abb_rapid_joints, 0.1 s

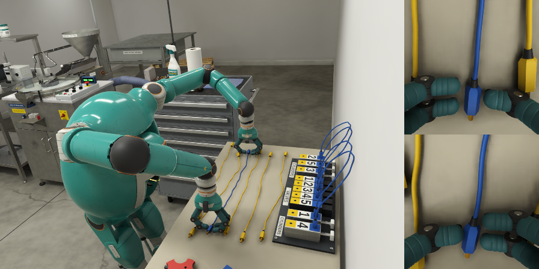R joints 109 50 -111 110 91 -59 70, 422 -139 -4, 3 -8 -100, 99 16 2, 15, tips 0 -16 126, 12 18 127, -12 15 129. L joints 73 86 -78 108 85 -70 50, 417 393 -2, 0 7 -100, -99 -17 -1, 21, tips 0 20 128, 12 -18 129, -12 -19 130. Torso joints 468. Base. Camera 762 -878 737, -37 82 -43, 92 37 -10
T_ROB_R: MoveAbsJ [108.5,49.9,-110.8,109.9,90.6,-59.5,70.4], vmax, fine, tool0;
T_ROB_R: g_MoveTo 15.4;
T_ROB_R: Set_thumb [0.0,-16.1,126.4];
T_ROB_R: Set_index [11.5,17.6,127.2];
T_ROB_R: Set_middle [-11.5,15.2,128.7];
T_ROB_L: MoveAbsJ [72.6,86.2,-77.9,108.1,85.4,-70.3,50.0], vmax, fine, tool0;
T_ROB_L: g_MoveTo 21.1;
T_ROB_L: Set_thumb [0.0,19.5,128.2];
T_ROB_L: Set_index [11.5,-18.3,128.9];
T_ROB_L: Set_middle [-11.5,-19.1,130.2];
Set_torso [467.9];
Set_base [0.0,0.0,0.0];

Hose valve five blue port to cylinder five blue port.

T_ROB_R: MoveAbsJ [109.2,50.5,-110.5,110.7,90.7,-59.9,70.7], vmax, fine, tool0;
T_ROB_R: g_MoveTo 15.7;
T_ROB_R: Set_thumb [0.0,-17.1,128.4];
T_ROB_R: Set_index [11.5,17.0,129.4];
T_ROB_R: Set_middle [-11.5,16.1,129.7];
T_ROB_L: MoveAbsJ [72.6,86.4,-77.9,108.4,85.4,-70.4,50.1], vmax, fine, tool0;
T_ROB_L: g_MoveTo 24.4;
T_ROB_L: Set_thumb [0.0,21.6,131.0];
T_ROB_L: Set_index [11.5,-21.3,132.7];
T_ROB_L: Set_middle [-11.5,-19.5,131.1];
Set_torso [466.7];
